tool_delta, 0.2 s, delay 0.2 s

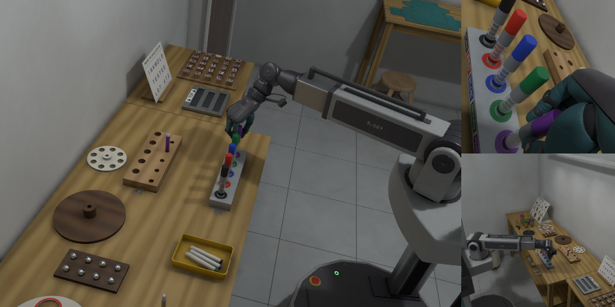R 145 910 1228, 1 100 0, -82 1 -57, 14, tips 15 34 121, 24 63 122, 6 63 123, -8 30 74, -17 31 65. Camera 1021, 8 62 78, 99 -13 0

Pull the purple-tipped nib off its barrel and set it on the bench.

R500500489500500500486t501517493i498490498m500490496r500498494l501500494
